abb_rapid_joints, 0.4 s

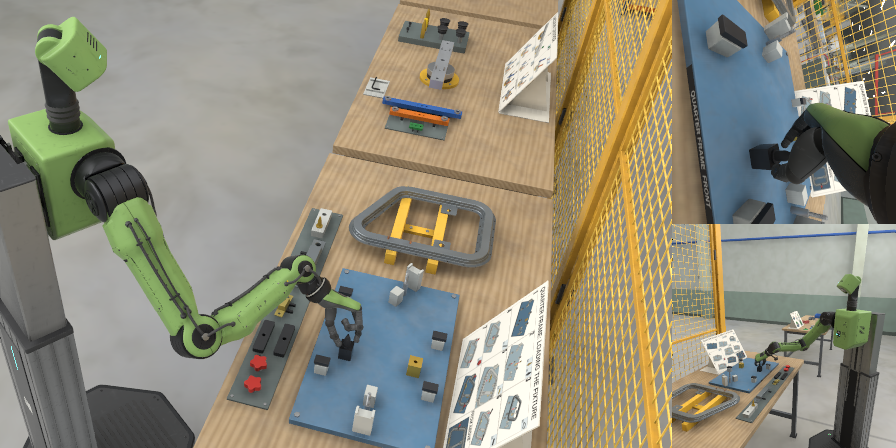R joints 2 42 101 -77 16, 458 -501 55, -18 -51 -84, 94 -33 0, 17, tips 15 25 124, 15 70 126, 6 43 73, -10 40 66. Torso joints 777. Base. Camera -424 -1335 1403, 54 56 -63, 76 -64 8
MoveAbsJ [1.6,41.7,101.2,-77.4,16.4], vmax, fine, tool0;
g_MoveTo 17.0;
Set_thumb [15.1,24.5,124.3];
Set_index [15.0,69.9,125.7];
Set_middle [6.3,43.1,72.8];
Set_ring [-9.8,40.1,65.8];
Set_torso [776.9];
Set_base [0.0,0.0,0.0];

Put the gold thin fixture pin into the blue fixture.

MoveAbsJ [3.3,42.9,104.2,-82.6,16.6], vmax, fine, tool0;
g_MoveTo 17.2;
Set_thumb [14.8,24.1,124.3];
Set_index [15.0,70.1,125.7];
Set_middle [6.0,43.2,74.5];
Set_ring [-9.8,40.5,65.2];
